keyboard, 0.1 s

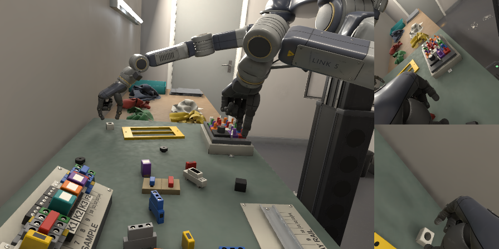R -279 276 993, 1 100 0, -92 1 -40, 24, tips 15 20 125, 15 74 125, 7 44 74, -10 40 66, -21 39 60. L 149 177 620, 0 100 0, 6 0 -100, 21, tips 15 -21 124, 15 -72 126, 6 -43 74, -10 -40 66, -21 -39 60. Base. Camera 1179, 2 28 96, 100 -8 0

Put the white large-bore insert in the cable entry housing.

R> f6 x4 thumb 0 1 0 index 0 -1 0 L> x1
